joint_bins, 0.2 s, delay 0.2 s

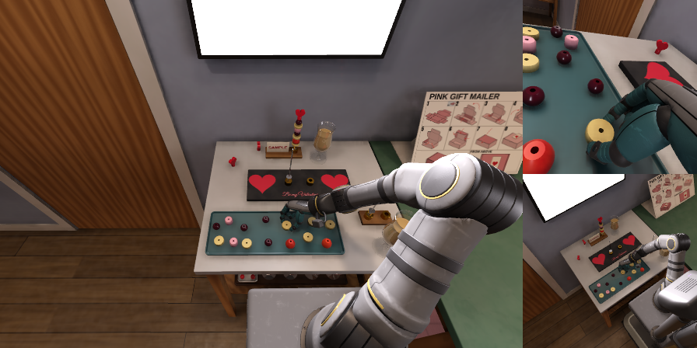R joints 47 37 35 127 51 31 -97, 384 69 16, -28 31 -91, 74 67 0, 14, tips 13 20 104, 13 58 105, 5 37 60. Torso joints 547. Base. Head -1 50. Camera 17 157 696, 65 -1 -76, -1 -100 0

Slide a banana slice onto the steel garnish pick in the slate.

128 123 128 128 127 132 132 0 128 128 128 128 128 128 128 128 128 128 128 128 128 128 128
